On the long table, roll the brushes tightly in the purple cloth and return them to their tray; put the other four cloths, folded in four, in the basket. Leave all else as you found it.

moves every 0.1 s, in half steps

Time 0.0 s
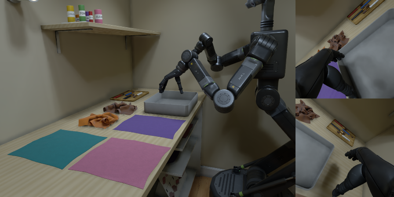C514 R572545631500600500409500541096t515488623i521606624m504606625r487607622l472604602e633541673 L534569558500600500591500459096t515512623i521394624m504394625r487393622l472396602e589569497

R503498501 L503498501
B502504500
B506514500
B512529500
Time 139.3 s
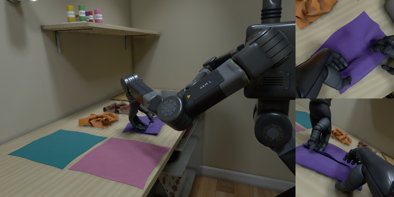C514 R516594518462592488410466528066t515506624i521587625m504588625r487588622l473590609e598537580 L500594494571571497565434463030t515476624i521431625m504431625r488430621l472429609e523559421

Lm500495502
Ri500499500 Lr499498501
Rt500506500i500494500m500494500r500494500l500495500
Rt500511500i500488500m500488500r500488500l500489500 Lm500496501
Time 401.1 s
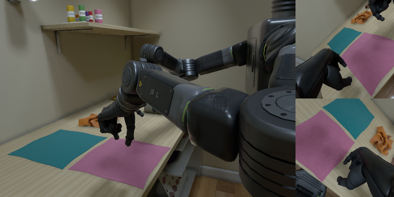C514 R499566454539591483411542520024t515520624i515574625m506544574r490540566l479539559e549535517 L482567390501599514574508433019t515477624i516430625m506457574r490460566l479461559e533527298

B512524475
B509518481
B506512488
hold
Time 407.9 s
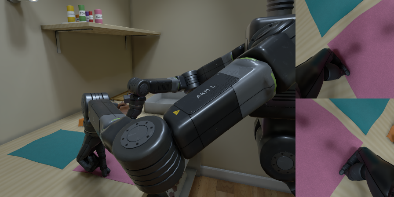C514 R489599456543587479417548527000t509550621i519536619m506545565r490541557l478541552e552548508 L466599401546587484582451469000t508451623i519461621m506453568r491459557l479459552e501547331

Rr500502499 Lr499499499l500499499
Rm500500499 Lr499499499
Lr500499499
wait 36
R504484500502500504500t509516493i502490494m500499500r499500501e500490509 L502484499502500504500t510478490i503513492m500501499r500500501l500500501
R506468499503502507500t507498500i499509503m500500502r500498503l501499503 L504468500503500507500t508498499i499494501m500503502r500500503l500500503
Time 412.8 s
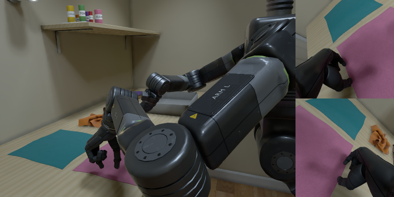C514 R492592455513599491408515535025t515520624i515574625m506544573r490540566l478540559e557548514 L469592399516599497592484464025t515481624i515426626m506456574r490459565l478461560e508545316

R512494497509502520500m500499501 L514494496510500522500
R510496498508502518500 L512494497508500518500
L508496499505500511500
R503498501502500504500
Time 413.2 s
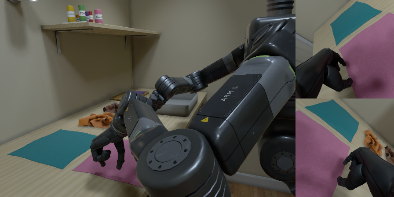C514 R493591455501600496407502537025t515519624i515574625m506543574r490540566l478540559e559549514 L471591399503600503593498463025t515481624i515426626m506456574r490460566l478461560e512545311

hold
hold
R503498501
R503506501 L503506501
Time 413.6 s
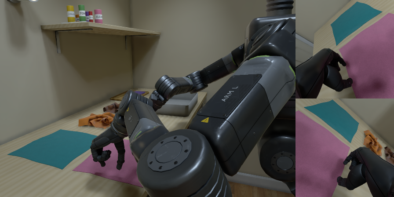C514 R493591455500600496407502537025t515519624i515574625m506543574r490540566l478540559e559549514 L471591399503600503593498463025t515481624i515426626m506456574r490460566l478461560e512545311

R503522503 L503520503
R503532503e507508501 L504532505
R503532503 L502532504
R503524501 L501524502
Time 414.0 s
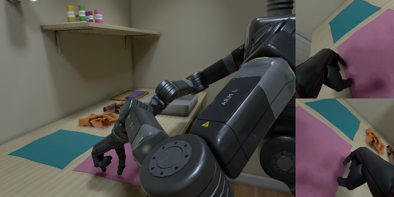C514 R493597455500600496407502537025t515519624i515574625m506543574r490540566l478540559e560551514 L471597399503600503593498463025t515481624i515426626m506456574r490460566l478461560e513547312

R503518501 L503516501
R502510499 L503510501
hold
hold
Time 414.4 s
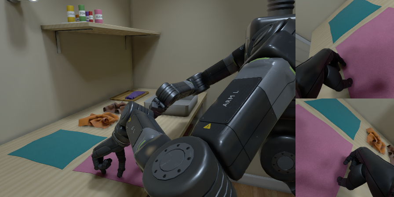C514 R493598455499600496407501537024t515519624i515574625m506543574r490540566l478540559e561552514 L471598399502600503593500463025t515481624i515426625m506456574r490460566l478461560e514548312

hold
Rt500504500i500496500 Lt500495500i500505500
hold
Rt500504500 Li500505500
R503508501t500504500i500496500 Lt500497500i501506500
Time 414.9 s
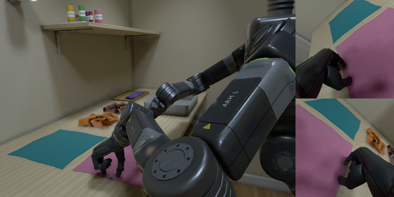C514 R493598455499600496407501537021t515522624i515573625m506543574r490540566l478540559e560552514 L471598399501600503593500463020t515477624i515428626m506456574r490460566l478461560e514548312

Lt500497500
Rt500503500m500500501 Li500506500
Rt500503500i501495500 Lt500497500i500506499
Rt500503500 Lt500497500i500507499
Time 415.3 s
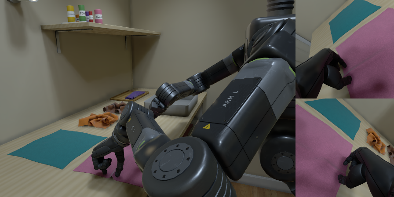C514 R492598455499600496407501537017t515525624i514572625m506543574r490540566l478540559e560552514 L471598399501600503593500463015t515474624i515432626m506456574r490460566l478461560e514548312

Rt500503500 Lt499497500i500506500
Rt500503500i500495500 Lt499497500
Rt500503500 Lt500497500i501505500
Rt500504500i500495500 Lt500496500i501507499
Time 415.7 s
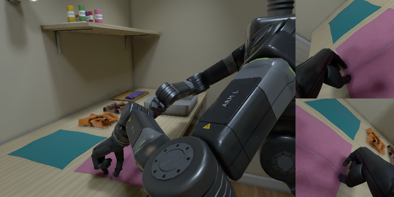C514 R492598455499600496407501537012t515528624i515569625m506543574r490540566l478540559e560552514 L471598399502600503593500463009t515470624i515436626m506456574r490460566l478461560e514548312

Ri501495500
Rt500503500i501494500 Lt500496500i500506500
Rt500503500i501494500 Lt500496500i500504500
Rt500503500i501494500 Lt500496500i501504500
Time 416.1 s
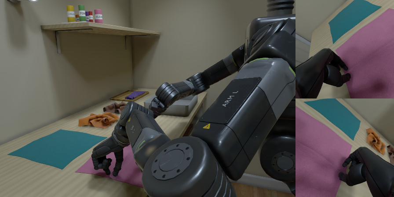C514 R492598455499600496407500537007t515532624i515565626m506543574r490540566l478540559e560552514 L471598399502600503593500463002t515466624i516442626m506456574r490460566l478461560e514548312

Rt500503500i501493500 Lt500496500i501506500
Rt500503500i501493499 Lt500496500
Rt499504500 Lt500495500i501507499
Ri500500499 Lt500495500i501504499
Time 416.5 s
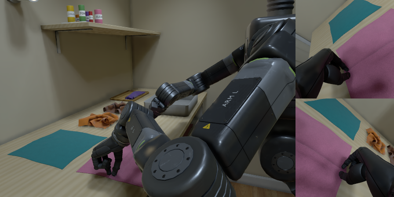C514 R492598455499600496407501537000t515535624i516558625m506543574r490540566l478540559e560552514 L471598399502600503593500463000t515463625i516445626m506456574r490460566l478461560e514548312

Rt499504500 Lt500494500i500503499
Rt500505500 Li501505499
Ri499502501 Lt501487495i502515494m500500499r500500499l501500499
Rt500502500 Lt502477490i505526489m500500497r500500497l501500497
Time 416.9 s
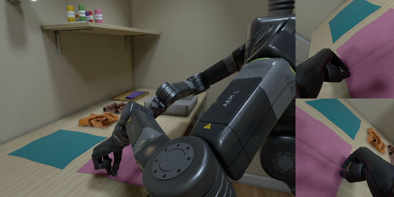C514 R493598455500600496407501537000t515539625i516561625m506543575r490540566l478540559e560552514 L471598399502600503593499463000t515461625i516445626m506456574r490460566l479461559e514548312

Rt501511496i501490497m500500498r500500499 Lt504470485i507533483
Rt503522491i504479492m500500497r500500497l501500498 Lm500500497r500500497l501500497
Rt503529486i505473487m500500497 Lt503471486m500500497r500500497l501500497
Ri504475488m500500497r500500497l501501497 Lm500500497
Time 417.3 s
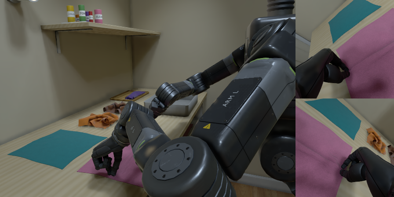C514 R493598455500600496407501537000t515541624i518557625m506543572r490540564l479540558e560552514 L471598399502600503593499463000t515459625i516447626m506456570r490460562l479461556e514548312

Rm500500497r500500497 Lm500500497r500500497l500500498
Rm500500497r500500497l500500498 Lm500500497l500500498
Rt504527487m500500497r500500497l500500498 Lm500500497r500499497l500499498
Rm500500497r500500497l500500498 Lm500500497
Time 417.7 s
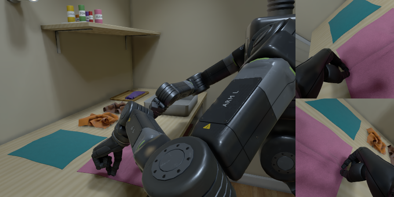C514 R493598455500600496407501537000t515541624i517557625m507544568r490540560l479540555e560552514 L471598399502600503593499463000t515459625i516447626m506456566r490460558l479461553e514548312

Rm500500497l500501498 Lm500500497l500499499
Rm500500497r500501498l500501498 Lm500499498r499499499l500499499
Rm500500497l500501498
R502506504m500501498r500501498l500501498 L503506501r500499499l500499499
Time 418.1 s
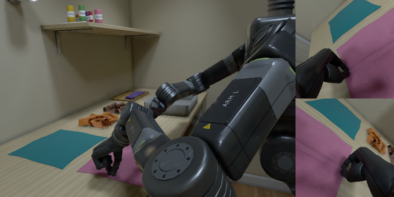C514 R493598455500600496407501537000t515541624i517557625m507544565r490541558l478541552e560552514 L471598399502600503593499463000t515459625i516447626m506455563r490459557l479459552e514548312

R502494504r500501499 L503492501r500499499l500499499
R502478504m500501499 L503478501r500498499
R502464504r499502499 L501464502
R501454502501500502500 L501454502501500502500
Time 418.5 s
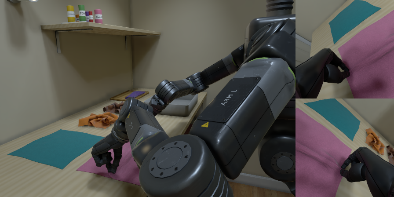C514 R493595455500600496407502537000t515542624i517557625m507545563r490542556l478542551e560550514 L471595399503600503593498463000t515459625i516447626m506455563r490457556l478458551e513547312

R499452503502500504500 L497450503502500504500
R495448504502500504500e487476506 L494450502502500504500
R491446504502500506500e485474506 L492446506502500506500
R489444505503500507500e485474505 L490442507503500507500
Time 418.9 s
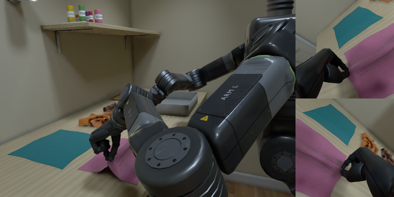C514 R491584456497600497407499537000t515542624i517557625m507545563r490543556l478542551e557546515 L469585400500600504593501463000t515459625i516447626m506455563r490457556l478458551e511544312

R485444506503500507500e486476502 L486442508501500508500
R482442508503500507500e486474502 L482442510501500508500
R474444511501500506500e484472503 L475444513502500506500
R471448513501500506500 L470448515502500506500e479482516
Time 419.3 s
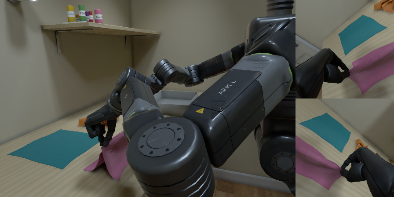C514 R487573457492600499407493537000t515542624i517557625m507545563r490543556l478542551e554541516 L465573402495600506593507463000t515459625i516447626m506455563r490457556l478458551e508541314

R466452517 L466452517
R464456518 L464454518
R466464517501500502500 L466464517
R465466515 L465466515501500502500
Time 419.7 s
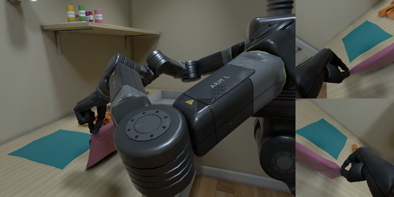C514 R479565460491600500407492537000t515542624i517557625m507545563r490543556l478542551e551536516 L458565405494600506593508463000t515459625i516447626m506455563r490457556l478458551e503538319

R467468514 L467470514
R469472514 L471472513
R471472515 L473474514
R475476513 L475474513
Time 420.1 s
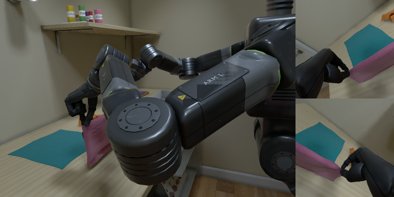C514 R472559463491600500407491537000t515542624i517557625m507545563r490543556l478542551e549532514 L451559408493600507593509463000t515459625i516447626m506455563r490457556l478458551e500536323

R486484508 L484482509
hold
R503498501
hold
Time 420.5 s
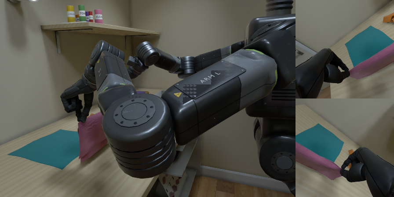C514 R470557464490600500407491537000t515542624i517557625m507545563r490543556l478542551e548531514 L448557409493600507593509463000t515459625i516447626m506455563r490457556l478458551e499536325

hold
hold
hold
hold
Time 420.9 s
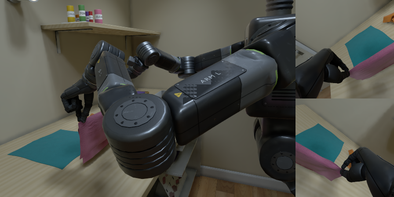C514 R470557464490600500407491537000t515542624i517557625m507545563r490543556l478542551e548531514 L448557409493600507593509463000t515459625i516447626m506455563r490457556l478458551e499536325

hold
hold
L503498501
hold
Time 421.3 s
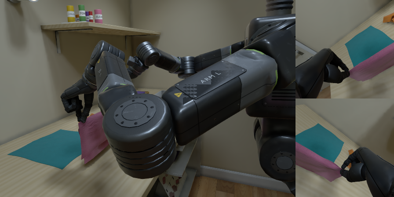C514 R470558464490600500407491537000t515542624i517557625m507545563r490543556l478542551e548531514 L449557409493600507593509463000t515459625i516447626m506455563r490457556l478458551e499536325

hold
hold
hold
hold
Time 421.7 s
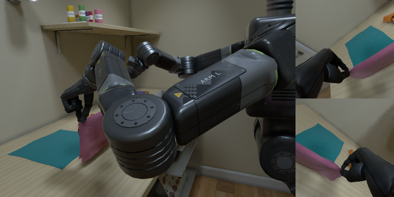C514 R470558464490600500407491537000t515542624i517557625m507545563r490543556l478542551e548531514 L448557409493600507593509463000t515459625i516447626m506455563r490457556l478458551e499536325

hold
hold
hold
B500498500
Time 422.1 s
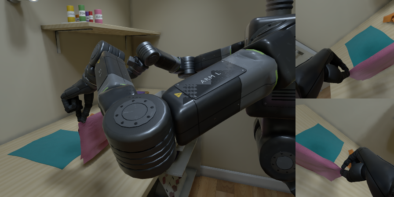C514 R470558464490600500407491537000t515542624i517557625m507545563r490543556l478542551e548531514 L448557409493600507593509463000t515459625i516447626m506455563r490457556l478458551e499536325

B500492500
B500481500
B500469499
B501458499
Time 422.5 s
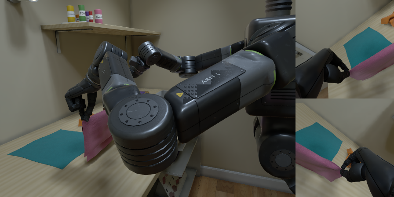C514 R472557468491600500407491537000t515542624i517557625m507545563r490543556l478542551e551531521 L450558412493600507593509464000t515459625i516447626m506455563r490457556l478458551e501536332

B501449499
B501442499
B500437499
B501434499
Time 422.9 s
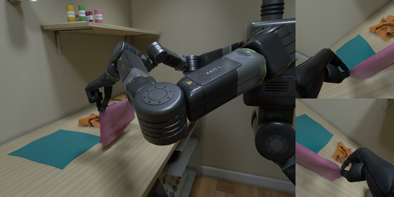C514 R480558490490600500408491537000t515542624i517557625m507545563r490543556l478542551e560531544 L458557435493600507592509463000t515459625i516447626m506455563r490457556l478458551e509536355

B501434499
B501435499
B500439499
B500443499
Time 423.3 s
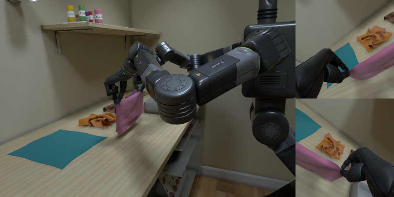C514 R491558520490600500408491537000t515542624i517557625m507545563r490543556l478542551e569531570 L469557465493600507592509463000t515459625i516447626m506455563r490457556l478458551e519536381

B501450499
B501459499
B500469499
B500480500
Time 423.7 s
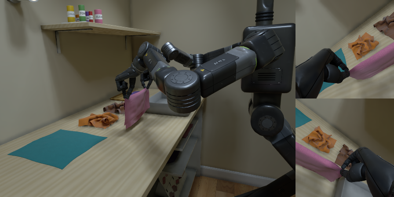C514 R498558538490600499408491538000t515542624i517557625m507545563r490543556l478542551e576531587 L476557483493600506592509462000t515459625i516447626m506455563r490457556l478458551e525536398

B500491500
hold
hold
hold
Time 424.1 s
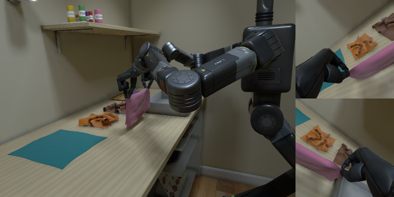C514 R499557539490600500408491538000t515542624i517557625m507545563r490543556l478542551e577531589 L477557484493600507592509463000t515459625i516447626m506455563r490457556l478458551e526536400

hold
hold
hold
hold
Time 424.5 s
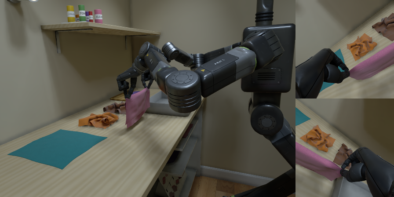C514 R499558540490600500408491538000t515542624i517557625m507545563r490543556l478542551e577531589 L477557485493600507592509463000t515459625i516447626m506455563r490457556l478458551e526536400

hold
hold
hold
hold
